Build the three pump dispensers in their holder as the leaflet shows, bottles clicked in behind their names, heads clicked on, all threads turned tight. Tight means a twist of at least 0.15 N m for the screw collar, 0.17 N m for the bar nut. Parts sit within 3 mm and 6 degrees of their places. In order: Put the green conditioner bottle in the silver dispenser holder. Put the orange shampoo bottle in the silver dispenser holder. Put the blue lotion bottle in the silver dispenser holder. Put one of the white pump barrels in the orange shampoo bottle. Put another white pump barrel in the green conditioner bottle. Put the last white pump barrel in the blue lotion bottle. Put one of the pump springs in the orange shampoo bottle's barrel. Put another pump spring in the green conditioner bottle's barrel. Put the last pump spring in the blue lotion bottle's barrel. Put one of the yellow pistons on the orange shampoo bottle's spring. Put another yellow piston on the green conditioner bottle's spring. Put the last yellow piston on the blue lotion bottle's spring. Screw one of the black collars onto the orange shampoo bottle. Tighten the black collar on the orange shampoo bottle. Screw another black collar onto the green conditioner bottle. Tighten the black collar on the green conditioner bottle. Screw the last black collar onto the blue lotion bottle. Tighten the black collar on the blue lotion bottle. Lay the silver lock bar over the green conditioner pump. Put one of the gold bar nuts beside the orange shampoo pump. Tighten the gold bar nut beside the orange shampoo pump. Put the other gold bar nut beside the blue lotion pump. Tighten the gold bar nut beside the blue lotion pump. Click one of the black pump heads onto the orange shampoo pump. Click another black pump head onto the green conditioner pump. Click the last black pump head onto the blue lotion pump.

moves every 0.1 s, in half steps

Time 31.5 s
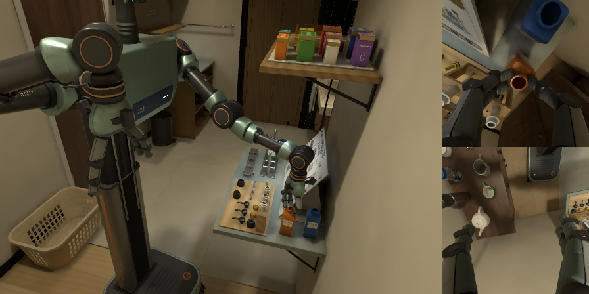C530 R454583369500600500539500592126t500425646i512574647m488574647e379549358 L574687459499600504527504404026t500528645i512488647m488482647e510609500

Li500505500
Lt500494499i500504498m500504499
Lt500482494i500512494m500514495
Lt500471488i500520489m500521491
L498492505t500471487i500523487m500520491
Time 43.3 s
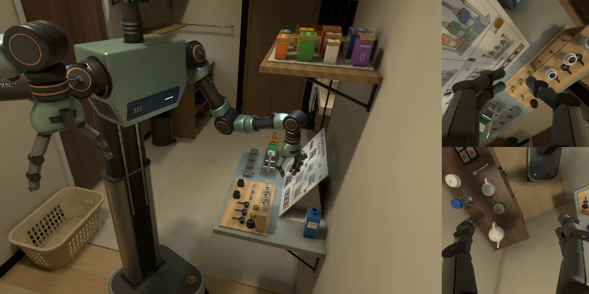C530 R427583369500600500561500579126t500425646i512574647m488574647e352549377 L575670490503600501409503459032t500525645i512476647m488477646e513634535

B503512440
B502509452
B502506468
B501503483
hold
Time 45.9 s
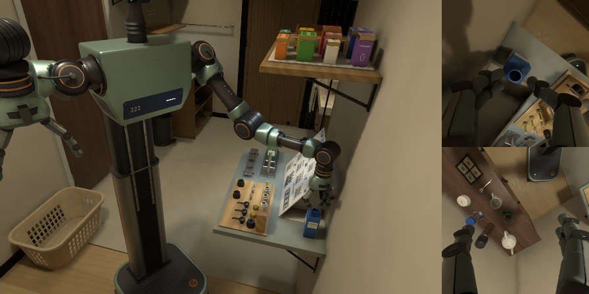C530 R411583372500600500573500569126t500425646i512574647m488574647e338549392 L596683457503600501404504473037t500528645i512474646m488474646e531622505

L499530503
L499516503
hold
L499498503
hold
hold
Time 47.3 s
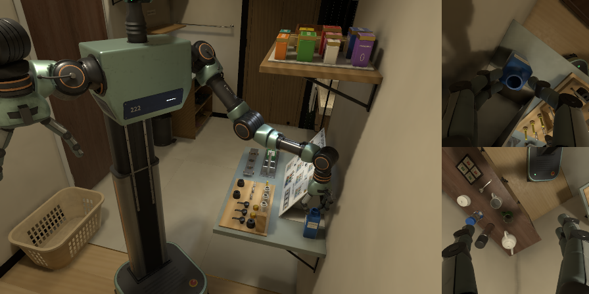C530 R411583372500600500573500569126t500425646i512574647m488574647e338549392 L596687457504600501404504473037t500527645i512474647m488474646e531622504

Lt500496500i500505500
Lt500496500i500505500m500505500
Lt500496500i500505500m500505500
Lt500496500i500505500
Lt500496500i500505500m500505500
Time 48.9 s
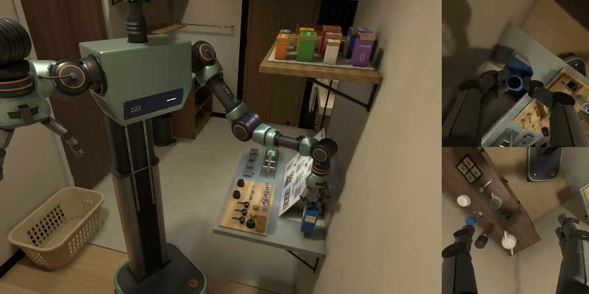C530 R411583372500600500573500569126t500425646i512574647m488574647e338549392 L592677456504600501403504475016t500517644i512484646m488484646e529624506

L419432488500510500500
L414438490500510500500
L420444503497508497500
L431448522490508489500
L447454548485508482500
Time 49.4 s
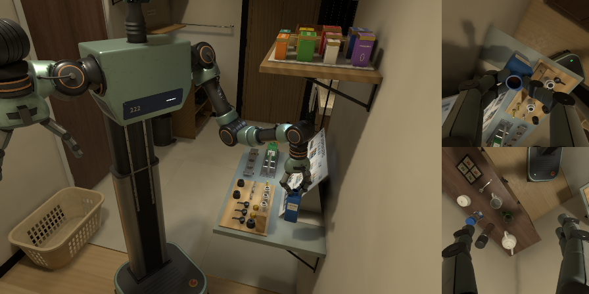C530 R411583372500600500573500569126t500425646i512574647m488574647e338549392 L572662456510599496402509482016t500517644i512484646m488484646e517634511

L461458575484508478500
L473462592490508484500
L486466605500510494500
L499472606510510505500
L506476606516510516500
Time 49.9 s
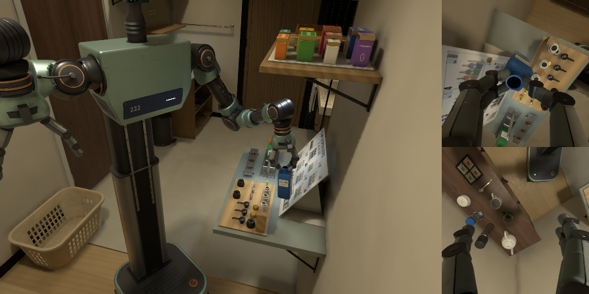C530 R411583373500600500573500569126t500425646i512574647m488574647e338549392 L567654478518598492402517490016t500517644i512484646m488484646e520633544

L507476597514510521500
L505478585512508521500
L502484561508506516500
L499492528
hold
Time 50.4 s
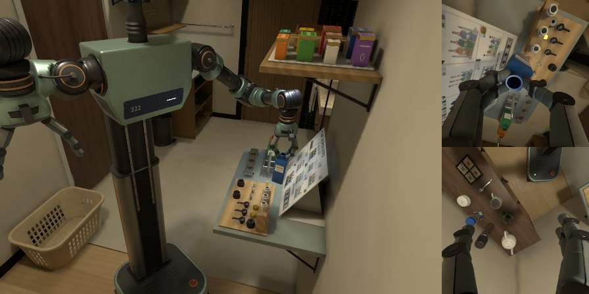C530 R411583373500600500573500569126t500425646i512574647m488574647e338549392 L568650496504600500400504497016t500517644i512484646m488484646e533612566

hold
hold
L499498503
B499500501
B491498509
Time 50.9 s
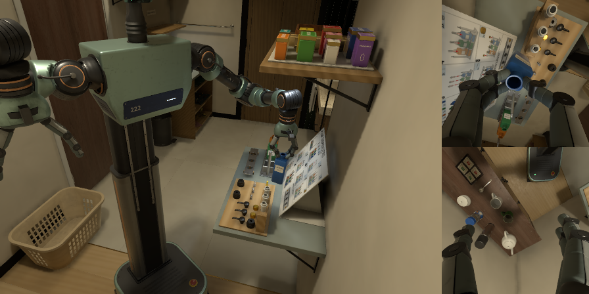C530 R411583372500600500573500569126t500425646i512574647m488574647e338549392 L568650496504600500400504497016t500517644i512484646m488484646e533612566

B477495525
B461491541
B450489552
B446488555
B450488552
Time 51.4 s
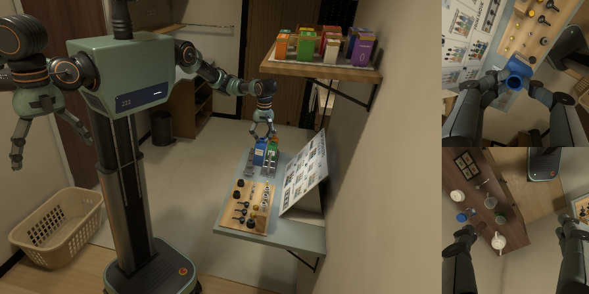C530 R413582383500600500562500579126t500425646i512574647m488574647e337549391 L549650528504600501402504482016t500517644i512484646m488484646e506611593

B462491540
B478495525
Lt500473486i500525488m500524489
hold
hold
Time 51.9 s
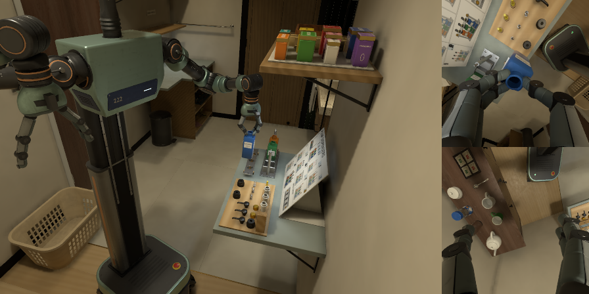C530 R412583387500600500555500583126t500425646i512574647m488574647e337548391 L537650543504600501403504474016t500517644i512484646m488484646e489613603

hold
hold
hold
hold
hold
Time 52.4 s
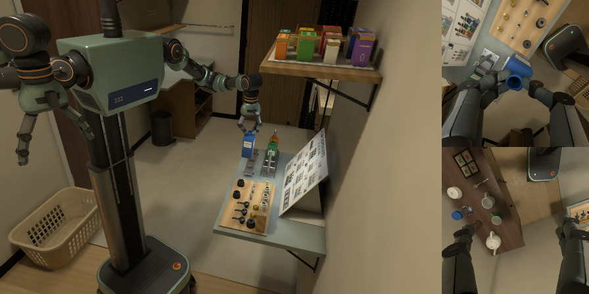C530 R412583389500600500555500583126t500425646i512574647m488574647e337549390 L537650544504600501403504474016t500517644i512484646m488484646e489612604

hold
hold
L510514528
L519528559
L527536582
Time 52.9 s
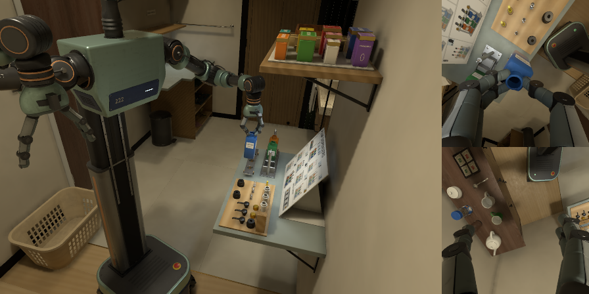C530 R413583388500600500555500583126t500425646i512574647m488574647e337549390 L541654551504600501403504474016t500517644i512484646m488484646e489605610

L532540586
L539546588
L546546581
L554544564
L560542549
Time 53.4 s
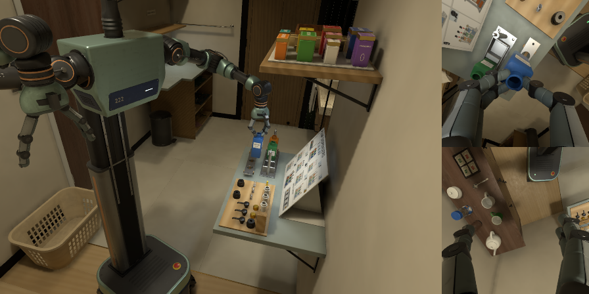C530 R413583388500600500555500583126t500425646i512574647m488574647e337549391 L553667571503600500403503474016t500517644i512484646m488484646e489589619

L564536520
L571530498
L566524477
L556516472
L531506481502502499500
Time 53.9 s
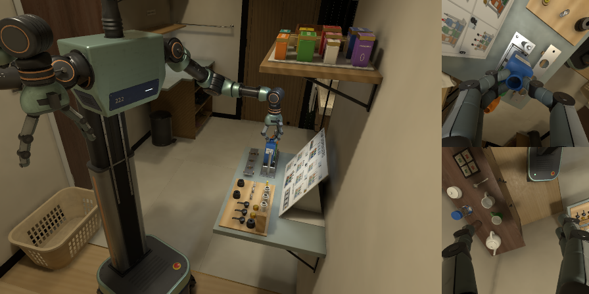C530 R413583388500600500555500583126t500425646i512574647m488574647e337549391 L570674569503600500403503474016t500517644i512484646m488484646e493613599

L510500492
hold
hold
hold
hold
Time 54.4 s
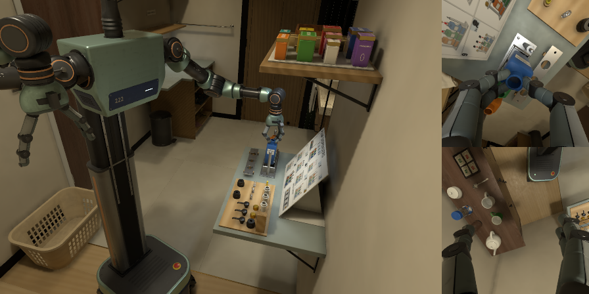C530 R413583388500600500555500583126t500425646i512574647m488574647e337549390 L570674569503600501403503475016t500517644i512484646m488484646e494614597

L499498496
hold
hold
hold
Lt500473487
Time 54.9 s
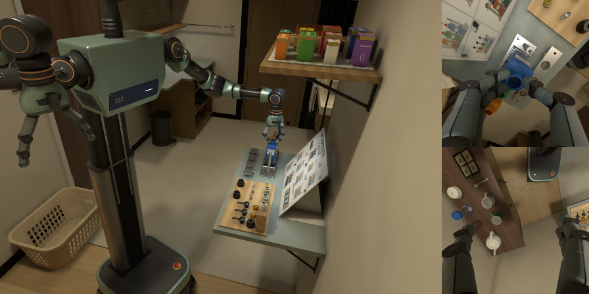C530 R413583388500600500555500583126t500425646i512574647m488574647e337549391 L570674568503600501403503475016t500517644i512484646m488484646e494614596

hold
L497508503501498496500
L496518501502496493500
L496522501502496495500
L496524501
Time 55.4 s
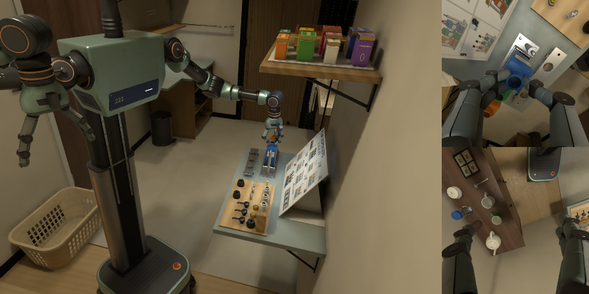C530 R413583388500600500555500583126t500425646i512574647m488574647e337549391 L570678569506600502404507473016t500518644i512485646m488485646e492615597

L498526501
L499526503
L498526501
L498526501
L498526501
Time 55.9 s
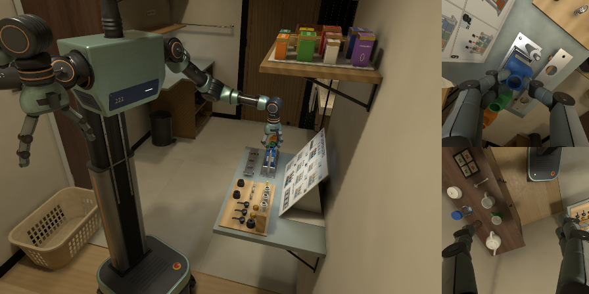C530 R413583388500600500555500583126t500425646i512574647m488574647e337549391 L570685569506600502404507473016t500518644i512485646m488485646e491619594

L498528501
L498528501t500472485i500523489m500523490
L497538503
L499538504
hold
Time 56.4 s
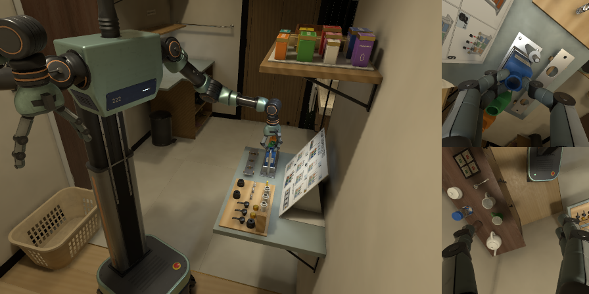C530 R411583387501600500555499583126t500425646i512574647m488574647e337549390 L570686569507600502404508473016t500516643i512484646m488484646e492620591

L501524504
L501512504
L501500502
L501490502
L498490501
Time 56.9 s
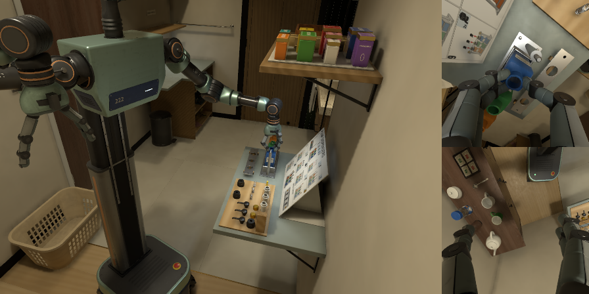C530 R413583388500600500555500583126t500425646i512574647m488574647e337549391 L570686569506600502404506473016t500517644i512485646m488485646e491619593

L498490501
hold
hold
Lt500478490i500518493m500517493
Lt500492497i500506498m500506498
Lt500501500i500499500m500499500
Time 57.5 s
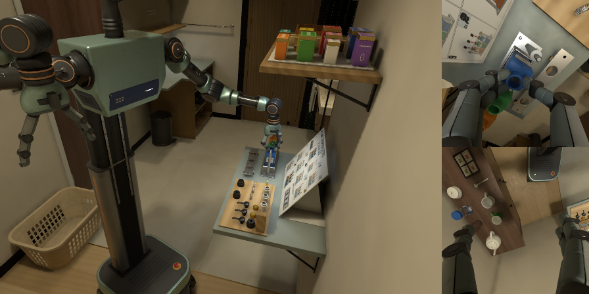C530 R413583388500600500555500583126t500425646i512574647m488574647e337549391 L570686569506600502404507473018t500518644i512484647m488484647e491619593

Lt500502500i500498500m500498500
Lt500502500i500497500m500497500
Lt500503500i500496500m500496500
Lt500506500i500493500m500493500
hold
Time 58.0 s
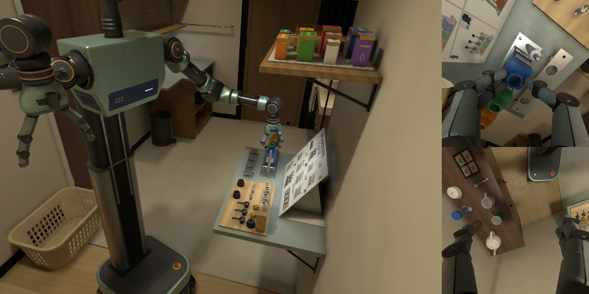C530 R413583388500600500555500583126t500425646i512574647m488574647e337549391 L570685569507600502404507473027t500523645i512479647m488479647e491619593

Lt500502501
Lt500500501
L498494501t500500501
L497466497
L497436491
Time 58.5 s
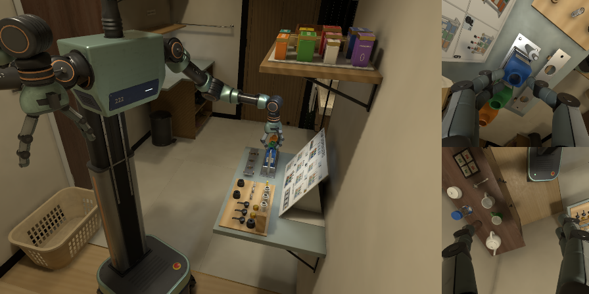C530 R413583388500600500555500583126t500425646i512574647m488574647e337549391 L570681568507600502404507473034t500526646i512475647m488475647e492618594

L493428475
L488432453500502500500
L484452429500504500500
L480468407500508500500
L477488392500510500500
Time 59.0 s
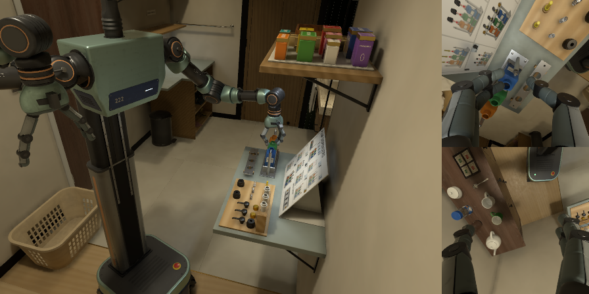C530 R413583388500600500555500583126t500425646i512574647m488574647e337549391 L567668554507600502403507476034t500526646i512475647m488475647e493619590

L475500388500512500500
L475510388500510500500
L475514386500512500500
L476516390500512500500
L477516392498510501500
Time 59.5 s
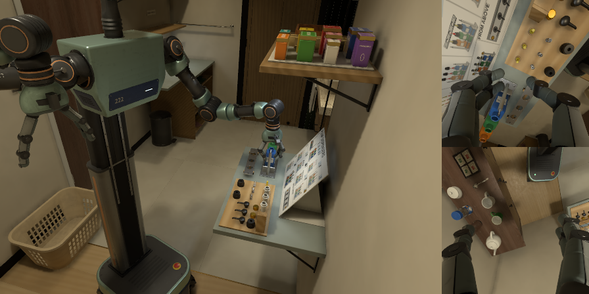C530 R413583388500600500555500583126t500425646i512574647m488574647e337549391 L562671524507600502401507486034t500526646i512475647m488475647e491631563

L476518390498510501500
L475518388500512500500
L476516390500512500500
L476518396500510500500
L481528416499508498500
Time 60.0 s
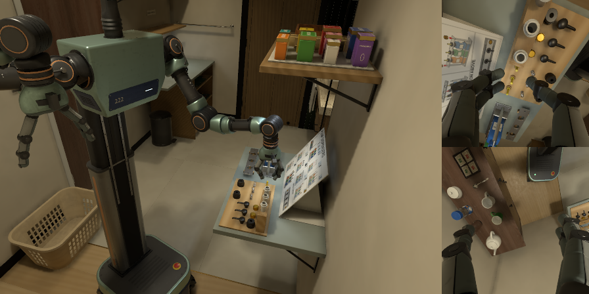C530 R413583387500600500555500583126t500425646i512574647m488574647e337549391 L555677492506600501400506497034t500526646i512475647m488475647e486631536

L488532447499506498500
L494520477
L499506496
L499500504
hold
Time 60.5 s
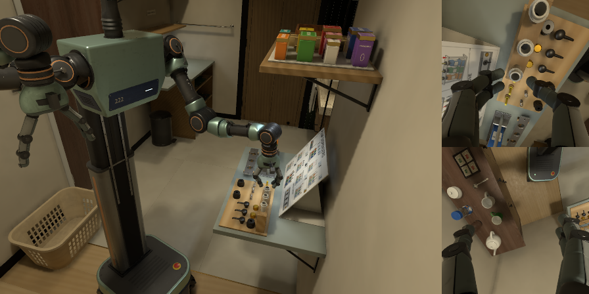C530 R413583388500600500555500583126t500425646i512574647m488574647e337549391 L554681487507600501400507498034t500526646i512475647m488475647e484630531

hold
hold
hold
hold
hold
L499518504
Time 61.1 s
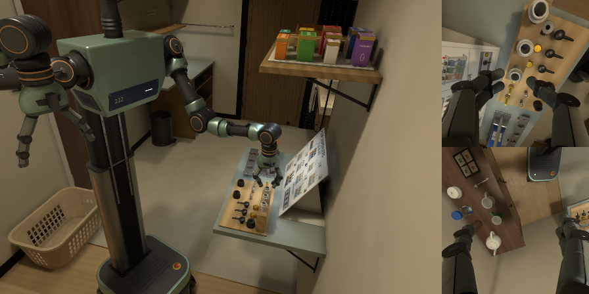C530 R413583388500600500555500583126t500425646i512574647m488574647e337549390 L554681487507600501400507498034t500526646i512475647m488475647e484630531

L498536505
L497542503
L501530502498500501500
L501516502
hold
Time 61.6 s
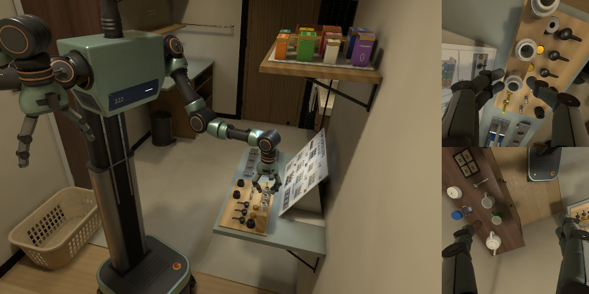C530 R413583388500600500555500583126t500425646i512574647m488574647e337549390 L554689487506600500400506498034t500526646i512475647m488475647e484631531

hold
hold
Lt500495500i500505500m500505500
hold
Lt500494500i500505500m500505500
Lt500495500i500505500m500505500
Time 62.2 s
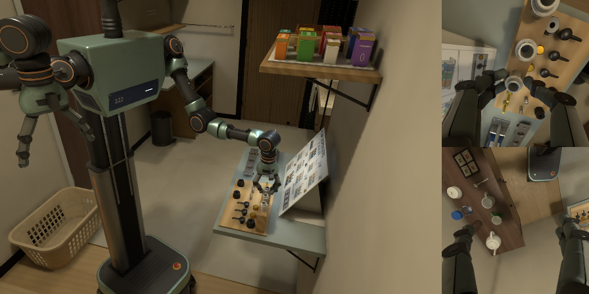C530 R413583388500600500555500583126t500425646i512574647m488574647e337549390 L554689487507600500400507498025t500521646i512480647m488479647e484631531

Lt500495500i500505500m500505500
Lt500495500i500505500m500505500
Lt500495500i500505500m500505500
Lt500495500i500505500m500505500
Lt500499500i500505500m500506500
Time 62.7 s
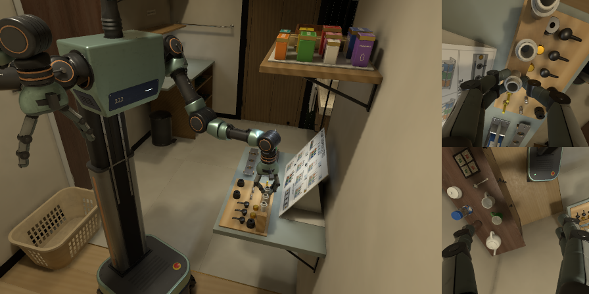C530 R413583388500600500555500583126t500425646i512574647m488574647e337549390 L554689487507600500400507498012t500515646i512486647m488486647e484631531

Lt500497499i500502499m500502499
Lt500493497i500504498m500504498
Lt500489495i500505497m500505497
L499480503
L499444503i500507497m500507497
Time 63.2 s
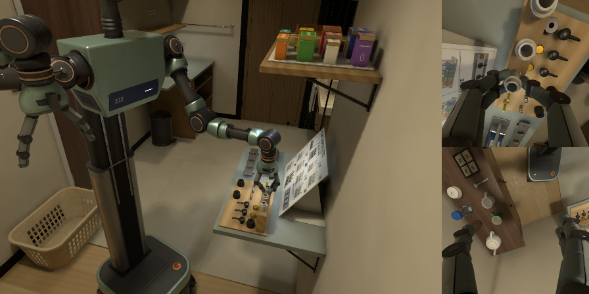C530 R413583388500600500555500583126t500425646i512574647m488574647e337549390 L554686487506600500400506498010t500513645i512486646m488486646e484631531

L499412503i500507498
L501394502t500492497
L500390506499500498500m500507498
L501392515498500494500
L506398534493498486500
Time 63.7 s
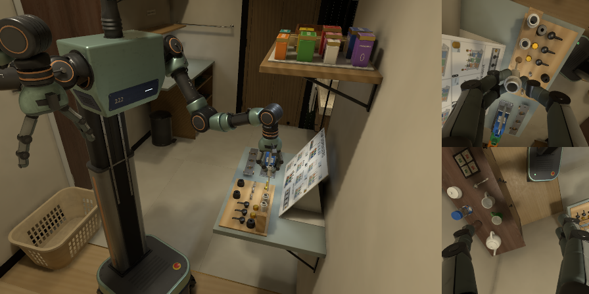C530 R413583387500600500555500583126t500425646i512574647m488574647e337549390 L554659488510599498401510498010t500513645i512486647m488487647e486629530

L510412560485492476500
L512430583484488474500
L516448598492488484500
L520464605498486494500
L525478608502486499500
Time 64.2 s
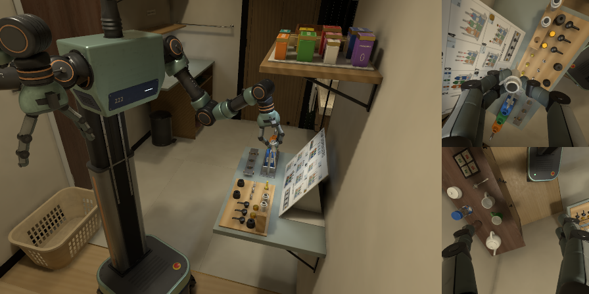C530 R413583388500600500555500583126t500425646i512574647m488574647e337549391 L559644511526596493404525486010t500514645i512487647m488487647e490632552

L526486610503486503500
L525492608505486509500
L523498608506486517500
L523500613506484523500
L525502612505486521500
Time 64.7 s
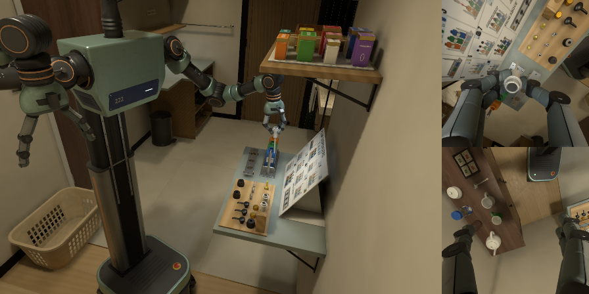C530 R413583388500600500555500583126t500425646i512574647m488574647e337549390 L565644539513599500404513475010t500514645i512487647m488487647e498620581

L525504612502486518500
L524508610502486512500
L522508611500486506500
L522510611501486502500
L520508610500486500500
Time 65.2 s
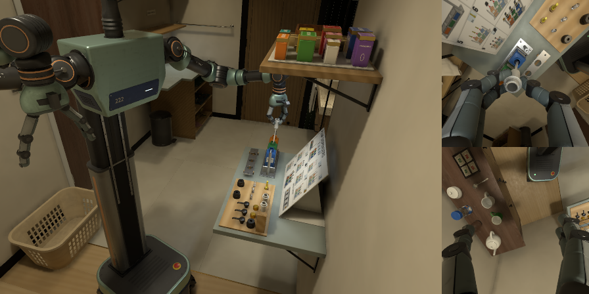C530 R413583388500600500555500583126t500425646i512574647m488574647e337549390 L572646569505600502407506463010t500514645i512487647m488487647e499604601

L520510610499486498500
L521510607501486497500
L523510608502486499500
L523510607500486500500
L517518591500488500500
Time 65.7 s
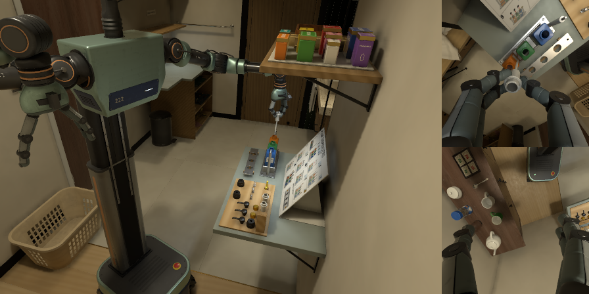C530 R413583388500600500555500583126t500425646i512574647m488574647e337549391 L578649597505600503413506451010t500514645i512487647m488487647e497590612

L511526568501492497500
L505526539
L499512515500498500500
hold
hold
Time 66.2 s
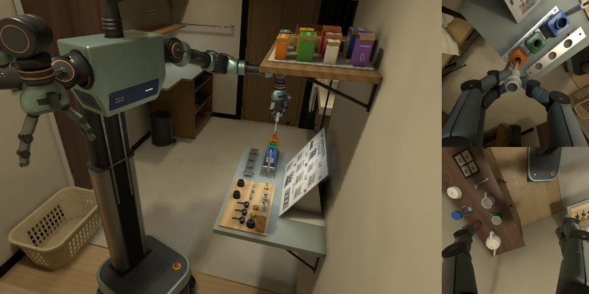C530 R413583388500600500555500583126t500425646i512574647m488574647e337549391 L579654604505600503414506449010t500514645i512487647m488487647e497591612

L497496499502500499500
hold
L497512499501500497500
L497540499
L497566497501500497500
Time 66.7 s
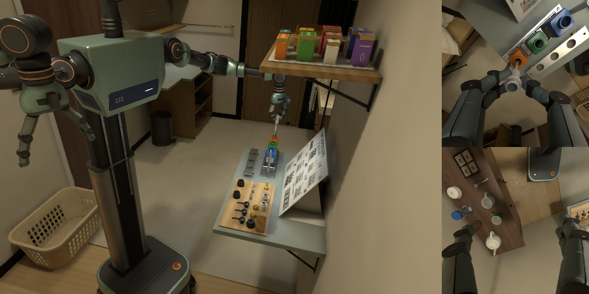C530 R413583388500600500555500583126t500425646i512574647m488574647e337549391 L579659604506600504415507449010t500514645i512487647m488487647e497593611

L497578497501500497500
L497578499
L498572501
L498560501
L496542501
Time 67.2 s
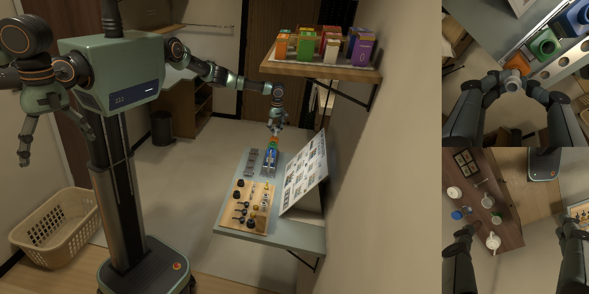C530 R413583388500600500555500583126t500425646i512574647m488574647e337549391 L579678603507600504415508449010t500514645i512487647m488487647e496604604

L498532501
L498528501
L498522501
hold
hold
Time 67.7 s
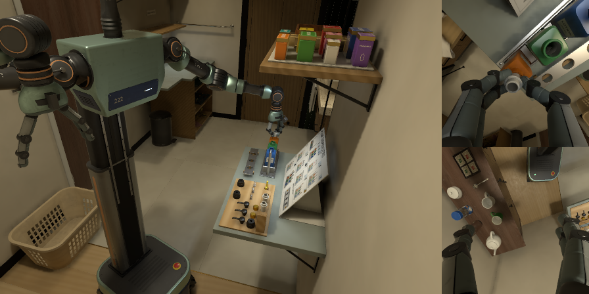C530 R413583388500600500555500583126t500425646i512574647m488574647e337549390 L579682603508600505415509449010t500514645i512487647m488487646e497607600

hold
hold
Lt500496499i500504499m500503500
Lt500499500i500500501m500500501
Lt500501500i500498500m500498500
Lt500502500i500497500m500497500
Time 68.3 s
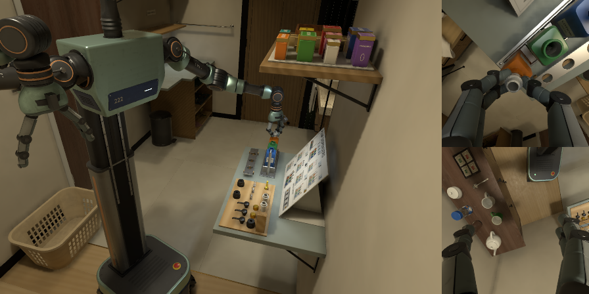C530 R413583388500600500555500583126t500425646i512574647m488574647e337549391 L579682603508600505415509449012t500516646i512486647m488487646e497607600

Lt500504499i500496499m500495500
Lt500508500i500492500m500490501
Lt500511500i500491500m500485502
Lm500483502
Lt500504500m500487502
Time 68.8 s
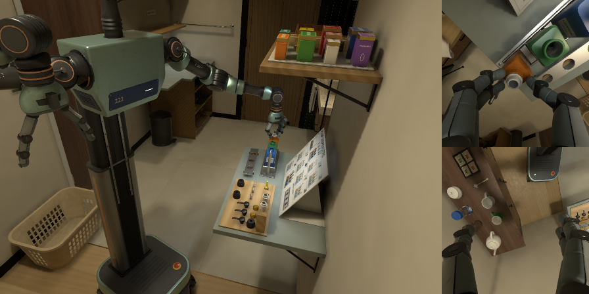C530 R413583388500600500555500583126t500425646i512574647m488574647e337549391 L579683603507600505415509449033t500526646i512477647m488476646e497608600

Lm500498501
Lt500499500m500503500
L496492501
hold
L498492501
